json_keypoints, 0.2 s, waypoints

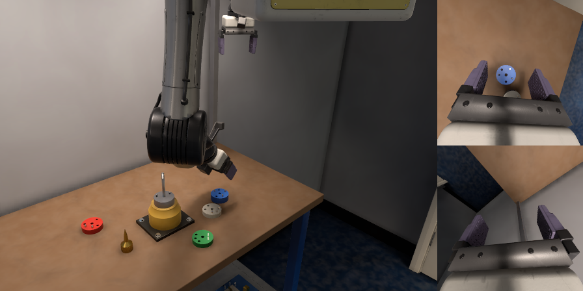R 459 18 438, 0 0 -100, 0 100 0, 94. L 260 114 112, 39 -52 -76, -79 -61 1, 78. Base. Camera -655 354 647, 87 -22 -43, -24 -97 2
{"right": {"points": [459.3, 17.9, 557.9, 459.1, -39.1, 437.9, 459.1, 74.9, 437.8]}, "left": {"points": [213.7, 176.3, 203.2, 221.2, 84.4, 112.1, 299.0, 144.1, 111.1]}, "base": [0.0, 0.0, 0.000]}

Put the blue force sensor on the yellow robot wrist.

{"right": {"points": [459.5, 18.4, 558.1, 459.6, -38.5, 438.1, 459.5, 75.5, 438.1]}, "left": {"points": [207.0, 166.5, 179.6, 228.1, 77.5, 87.8, 296.2, 148.0, 87.4]}, "base": [-0.2, 0.1, 0.000]}
